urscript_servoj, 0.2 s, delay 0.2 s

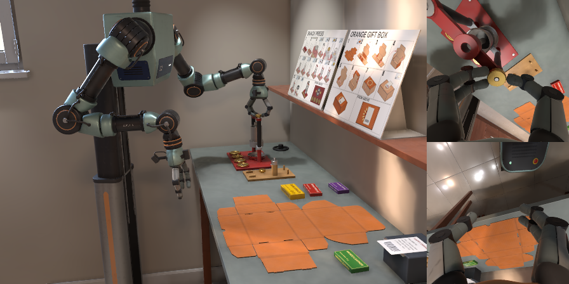R joints -45 6 137 4 -84 -85, 216 -249 128, 14 0 -99, 0 100 0, 74, tips 0 -46 145, 12 45 147, -12 45 147. L joints 11 40 99 42 -108 156, 455 431 234, 0 0 -100, 87 -50 0, 27, tips 0 22 130, 12 -22 131, -12 -22 131. Torso joints 937. Base. Camera 513 -1608 645, -13 96 -25, 99 13 -4
servoj([-0.7815, 0.1110, 2.3899, 0.0699, -1.4659, -1.4878]) # right
rq_move(106) # right
set_thumb([0.000, -0.046, 0.145]) # right
set_index([0.012, 0.045, 0.147]) # right
set_middle([-0.012, 0.045, 0.147]) # right
servoj([0.1952, 0.6986, 1.7347, 0.7250, -1.8899, 2.7298]) # left
rq_move(201) # left
set_thumb([0.000, 0.022, 0.130]) # left
set_index([0.012, -0.022, 0.131]) # left
set_middle([-0.012, -0.022, 0.131]) # left
set_torso([0.937])
set_base([0.000, 0.000, 0.0000])

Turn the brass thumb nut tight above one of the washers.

rq_move(105) # right
servoj([0.1941, 0.6989, 1.7347, 0.7279, -1.8911, 2.5909]) # left
rq_move(239) # left
set_thumb([0.000, 0.015, 0.126]) # left
set_index([0.012, -0.015, 0.128]) # left
set_middle([-0.012, -0.015, 0.128]) # left
set_base([0.000, 0.000, 0.0001])
